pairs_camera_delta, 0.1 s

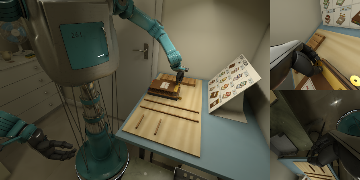R -228 210 472, 100 3 -2, -1 83 56, 24, tips 15 27 124, 21 67 125, 5 66 125. L 306 -57 950, 0 85 52, -61 41 -67, 18, tips 16 -29 124, 24 -62 126, 7 -62 125. Base. Camera 540, -1 -85 -52

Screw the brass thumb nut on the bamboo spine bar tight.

R: grip=+1 thumb thumb_x=+0 thumb_y=+0 thumb_z=+0 index index_x=+0 index_y=+0 index_z=+0 middle middle_x=+0 middle_y=-1 middle_z=+0 | L: position x=+0 y=+0 z=+0 rotation rx=+0.1 ry=+15.4 rz=+9.4 grip=-15 thumb thumb_x=+0 thumb_y=-8 thumb_z=-2 index index_x=-1 index_y=+3 index_z=-1 middle middle_x=+0 middle_y=+4 middle_z=-1
